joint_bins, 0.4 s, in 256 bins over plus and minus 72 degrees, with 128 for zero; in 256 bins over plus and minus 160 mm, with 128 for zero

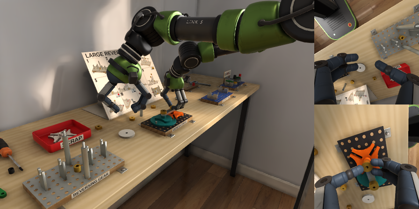R joints -36 -3 79 -36 -53 -116, 425 -34 857, 0 0 -100, -98 20 0, 14, tips 0 -15 126, 12 16 130, -12 16 130. L joints -1 -18 109 -35 -70 -116, 379 274 949, 0 -1 -100, 55 83 -1, 34, tips 0 26 129, 12 -25 131, -12 -24 130. Torso joints 835. Base. Camera -21 654 1177, 57 -74 -35, -79 -62 2

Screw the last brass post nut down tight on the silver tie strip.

127 145 107 135 73 201 1 128 128 128 128 128 128 128 128 128 128 128 128 128 128 128 67 128 128 128 128 128 128 128 128 128 128 128 128 128
